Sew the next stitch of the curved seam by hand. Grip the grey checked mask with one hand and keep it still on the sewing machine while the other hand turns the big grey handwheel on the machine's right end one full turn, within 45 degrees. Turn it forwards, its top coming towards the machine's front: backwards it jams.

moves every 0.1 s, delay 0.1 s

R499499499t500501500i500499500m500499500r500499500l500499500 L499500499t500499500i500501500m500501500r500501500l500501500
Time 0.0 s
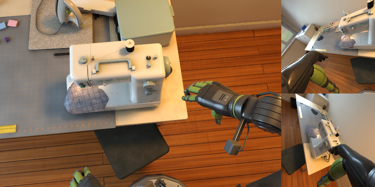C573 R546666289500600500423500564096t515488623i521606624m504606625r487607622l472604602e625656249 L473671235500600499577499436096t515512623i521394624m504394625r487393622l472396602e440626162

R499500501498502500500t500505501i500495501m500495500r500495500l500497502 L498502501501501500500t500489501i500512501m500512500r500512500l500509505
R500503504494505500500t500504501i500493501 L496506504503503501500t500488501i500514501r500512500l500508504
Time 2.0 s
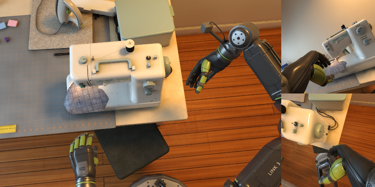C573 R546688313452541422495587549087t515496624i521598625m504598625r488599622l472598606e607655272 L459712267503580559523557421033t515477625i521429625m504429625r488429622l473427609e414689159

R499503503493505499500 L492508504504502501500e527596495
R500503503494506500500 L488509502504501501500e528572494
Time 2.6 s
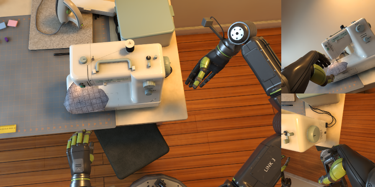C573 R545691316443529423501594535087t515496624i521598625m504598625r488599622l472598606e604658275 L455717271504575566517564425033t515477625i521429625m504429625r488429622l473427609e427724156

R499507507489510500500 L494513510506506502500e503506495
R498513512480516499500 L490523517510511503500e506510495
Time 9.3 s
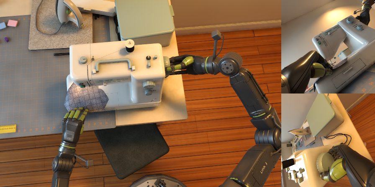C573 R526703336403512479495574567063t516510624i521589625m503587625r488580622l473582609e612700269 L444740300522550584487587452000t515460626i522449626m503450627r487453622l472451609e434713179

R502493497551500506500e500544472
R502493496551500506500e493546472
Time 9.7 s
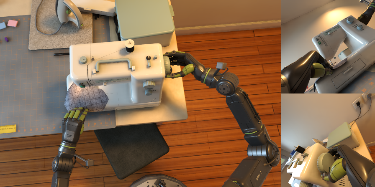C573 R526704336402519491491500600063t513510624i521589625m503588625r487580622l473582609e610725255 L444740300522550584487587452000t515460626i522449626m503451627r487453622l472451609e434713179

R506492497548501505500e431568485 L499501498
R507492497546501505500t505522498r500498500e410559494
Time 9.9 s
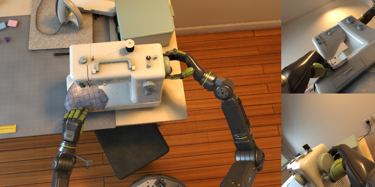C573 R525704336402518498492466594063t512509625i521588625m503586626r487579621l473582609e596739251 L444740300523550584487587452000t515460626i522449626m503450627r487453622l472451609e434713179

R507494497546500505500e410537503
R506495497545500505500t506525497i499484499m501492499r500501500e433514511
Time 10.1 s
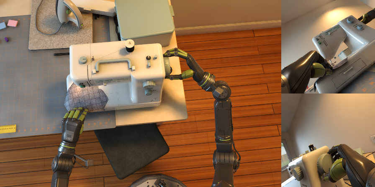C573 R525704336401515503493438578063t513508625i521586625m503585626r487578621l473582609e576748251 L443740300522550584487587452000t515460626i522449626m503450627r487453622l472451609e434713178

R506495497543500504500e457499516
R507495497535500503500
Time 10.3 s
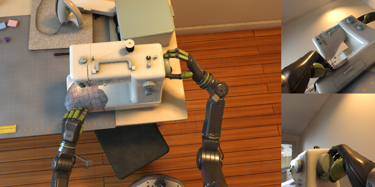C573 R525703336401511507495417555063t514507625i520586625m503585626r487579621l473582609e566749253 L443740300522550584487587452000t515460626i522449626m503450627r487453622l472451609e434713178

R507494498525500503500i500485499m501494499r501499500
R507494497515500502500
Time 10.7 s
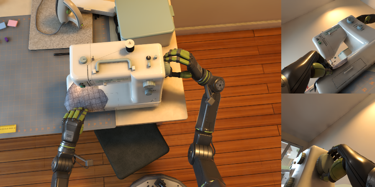C573 R525703336401506509497406534063t515507625i521586626m503584626r488578621l473582609e562747257 L443740300522550584487587452000t515460626i522449626m503451627r487453622l472451609e434713178

hold
R501498498500500500500
hold
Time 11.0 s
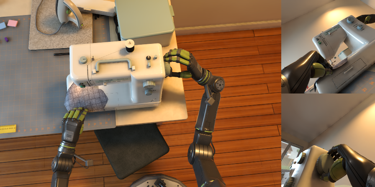C573 R524703336401506509497406534063t515507625i521586626m503584626r488578621l473582609e562747257 L443740300522550584487587452000t515460626i522449626m503450627r487453622l472451609e434713178

L501501499500500500500
L501501499
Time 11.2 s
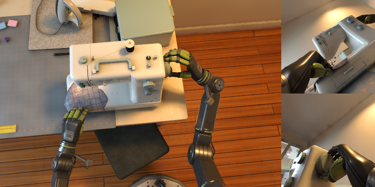C573 R524704336401506509497406534063t515508625i521586625m503585626r488578621l473582609e562747257 L443740300522550584487587452000t515460626i522449626m503451627r487453622l472451609e435713179

R500499499500500500500t501526497m501493499r500501500
hold
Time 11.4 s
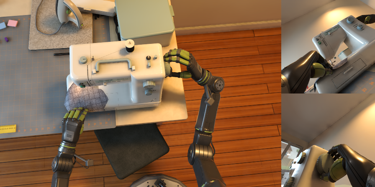C573 R524704336401506509497406534063t515508625i521586625m503585626r488578621l473582609e561747257 L443740300522550584487587452000t515460626i522449626m503451627r487453622l472451609e435713179

hold
hold
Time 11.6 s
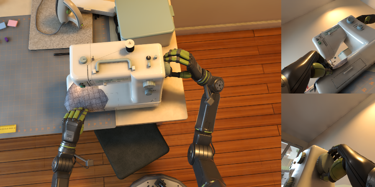C573 R524704336401506509498406534063t515508625i521587625m504585626r488579621l473582609e561747257 L443740300522550584487587452000t515460626i522449626m503451627r487453622l472451609e435713179

Rt501523497i499486499m501494499r500499500
Rt500510500i500494500m500497500
R500498498t500499500i500501500m500501500r500501500
Rt500497500i500502500m500502500r500503500l500503500
Rt500496500i500504500m500504500r500506500l500504500
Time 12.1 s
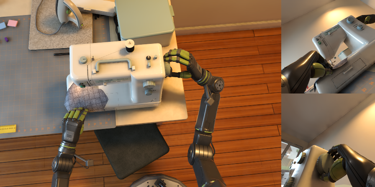C573 R524704336401506509498406534067t515505625i521588625m503587626r488580621l473583609e561747257 L443740300522550584487587452000t515460626i522449626m503451627r487453622l472451609e435713179

Rt500490500i500511500m500512500r500517500l501512498
Ri500509500l500511498
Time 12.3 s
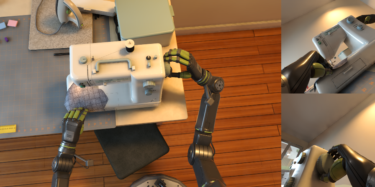C573 R524703336401506509497406534075t515502625i521593626m503591626r488587622l473588609e561747257 L443740300522550584487587452000t515460626i522449626m503451627r487453622l472451609e435713179

Ri500505500m500507500r500511500l500510497
hold
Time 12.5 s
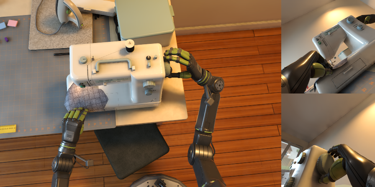C573 R524703336401506509497406534087t515496625i521598626m503598626r488596621l473596607e561747257 L443740300522550584487587452000t515460626i522449626m503451627r487453622l472451609e435713179

R501498499493499499500
R502497499483499499500t500501500
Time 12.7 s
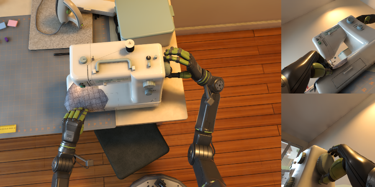C573 R524703336401507508497407538088t515495625i521598626m503598626r488597622l473598606e562747256 L443740300522550584487587452000t515460626i522449626m503451627r487453622l472451609e435713179

R502496499471500498500e526505486
R501497499461500497500e541502484
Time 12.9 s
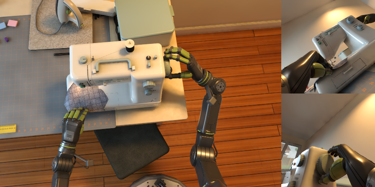C573 R525703336401510506495417556087t515496625i521598626m503598626r488597622l473598606e567749254 L443740300522550584487587452000t515460626i522449626m503451627r487453622l472451609e435713179

R500496498458500497500
R499497498458500497500 L500501499
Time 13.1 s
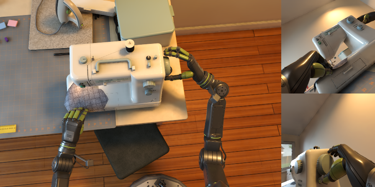C573 R525703336401515503493439579086t515496625i521598626m503598626r488597622l473598606e578748251 L443740300522550584487587452000t515460626i522449626m503451627r487453622l472451609e435713179

R499497499458500498500
R499497500456500498500
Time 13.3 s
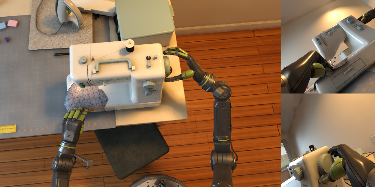C573 R525703336402517498492466594087t515496625i521598626m503598626r488597622l473598606e588744251 L443740300522550584487587452000t515460626i522448626m503450627r487453622l472451609e435713179

R499498500453499497500
R500498500451499496500
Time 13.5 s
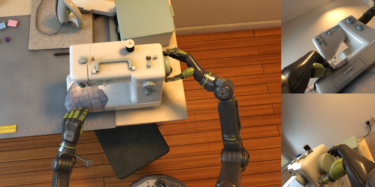C573 R525703336402518492491499600087t515496625i521598626m503598626r488597622l473598606e596736255 L443740300522550584487587452000t515460626i522448626m503450627r487453622l472451609e435713179

R500499501448500496500
R500499501445501495500
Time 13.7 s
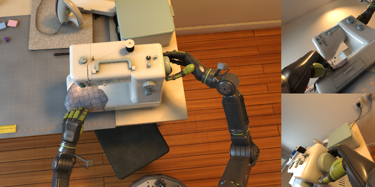C573 R526703336402516485492536593087t515496625i521598626m503598626r488597622l473598606e601727261 L443740300522550584487587452000t515460626i522448626m503450627r487453622l472451609e435713179

R500500501444500495500
R500499500446500495500
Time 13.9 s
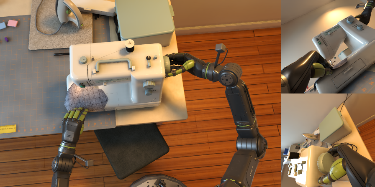C573 R526703336403512479494571570087t515496625i521598626m503598626r488597622l473598606e604717268 L443740300522550584487587452000t515460626i522448626m503450627r487453622l472451609e435713179

R500499500449500495500
R500500499453500496500
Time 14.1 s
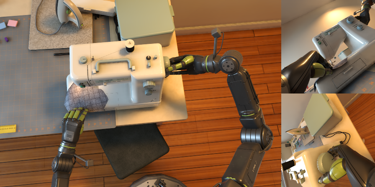C573 R526703336403507475497592538087t515496625i521598626m503598626r488597622l473598606e603706274 L443740300522550584487587452000t515460626i522448626m503451627r487453622l472451609e435713179

R501500500461500497500
R502499500470500497500e491471514
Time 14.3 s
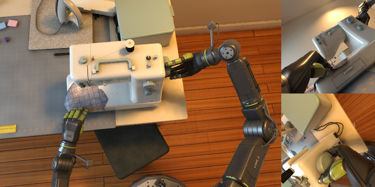C573 R526703336403501474499600508087t515496625i521598626m503598626r488597622l473598606e602697278 L443740300522550584487587452000t515460626i522448626m503451627r487453622l472451609e435713179

R502499499474501497500
R501500499476501497500
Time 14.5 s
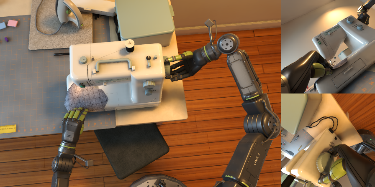C573 R526702336403498475501599488087t515496625i521598626m503598626r488597622l473598606e600693281 L443740300522550584487587452000t515460626i522448626m503450627r487453622l472451609e435713179

R500500498479500498500
R499500498484499499500
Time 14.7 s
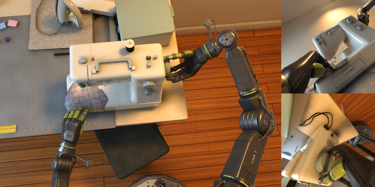C573 R526702336403495476502596472087t515496625i521598626m503598626r488597622l473598606e595695283 L443740300522550584487587452000t515460626i522448626m503451627r487453622l472451609e435713179

hold
hold
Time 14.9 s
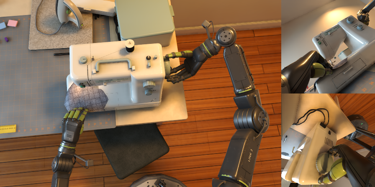C573 R526702336403494476503594466087t515496625i521598626m503598626r488597622l473598606e593696284 L443740300522550584487587452000t515460626i522448626m503451627r487453622l472451609e435713179

R500499498500500500500
L501501499
hold
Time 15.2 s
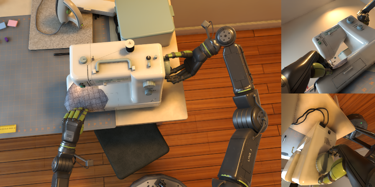C573 R526702336403494476503594465087t515496625i521598626m503598626r488597622l473598606e593696284 L444740300522550584487587452000t515460626i522448626m503451627r487453622l472451609e435713179

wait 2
R500499499
hold
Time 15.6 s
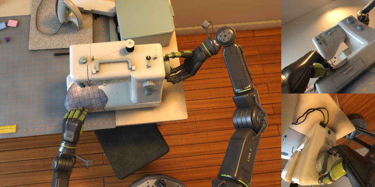C573 R526702336403494476503594465087t515496625i521598626m503598626r488597622l473598606e592696284 L443740300522550584487587452000t515460626i522448626m503451627r487453622l472451609e435713179

R500499499
hold
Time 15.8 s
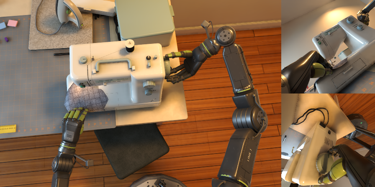C573 R526702336403494476503594465087t515496625i521598626m503598626r488597622l473598606e592696284 L443740300522550584487587452000t515460626i522448626m503451627r487453622l472451609e435713179

hold
Rt500509500i500490500m501490500r500489500l500491503
Rt500510500i500489500m501489500r500488500l500490504
Rt500509499i500490499m500489499r500488500
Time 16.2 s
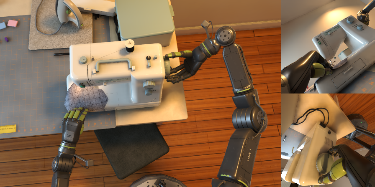C573 R526702336403494476503594465076t515501625i521592626m504593626r488591622l473593608e592696284 L444740300522550584487587452000t515460626i522448626m503451627r487453622l472451609e435713179

Rt500509499i500502499m500488499r500490500l500493501
Rt500499500i500499500m500500499r500497500l500496500
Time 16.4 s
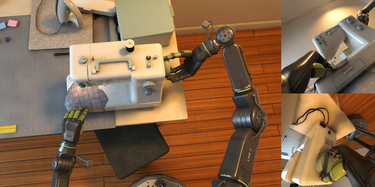C573 R526703336403494476503594465067t515506624i521588625m504588625r488584622l473588609e592696284 L443740300522550584487587452000t515460626i522448626m503451627r487453622l472451609e435713179

Rt500507501i500495501m500499500
Rt501517499i500489500m500496499
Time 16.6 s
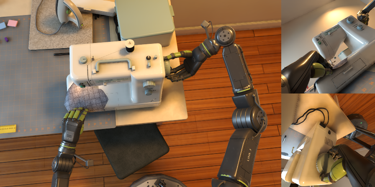C573 R526703336403494475503594465068t515506624i521589625m504588625r488581622l473584610e592696284 L444740300522550584487587452000t515460626i522448626m503451627r487453622l472451609e435713179

Rt501524498i500487500m500492499
R500498499505500500500i499487500
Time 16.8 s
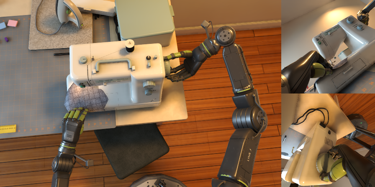C573 R526702336403494476502594465065t515508625i521588625m504588625r488582622l472585609e592696284 L443740300522550584487587452000t515460626i522448626m503450627r487453622l472451609e435713179

R500499499514500501500t502524497i499484499m500489499r500498500l500498500
R500499498519500502500e524485489
